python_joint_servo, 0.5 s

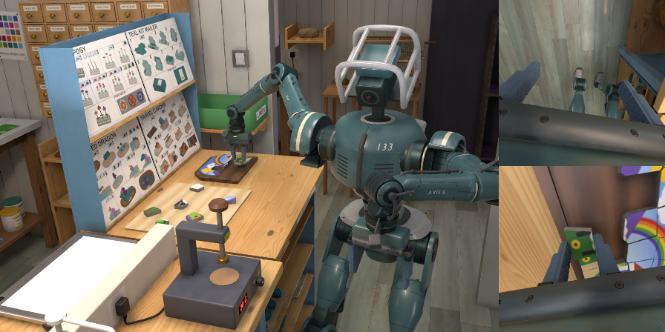R joints 49 143 -119 80 143 -53 -106, -155 -675 62, 0 0 -100, 25 -97 0, 33. L joints 108 36 -95 77 103 -98 41, 537 215 211, 0 0 -100, 0 -100 0, 110. Torso joints 376. Base. Camera 1457 554 886, -74 -54 -39, -57 82 -5
right.servo_j([0.858, 2.503, -2.073, 1.403, 2.500, -0.919, -1.854])
right.gripper.move(0.033)
left.servo_j([1.884, 0.627, -1.665, 1.336, 1.797, -1.717, 0.716])
left.gripper.move(0.110)
torso.move(0.376)
base.move(0.000, 0.000, 0.000)

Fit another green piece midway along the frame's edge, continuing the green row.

right.servo_j([0.868, 2.498, -2.083, 1.393, 2.501, -0.917, -1.846])
right.gripper.move(0.030)
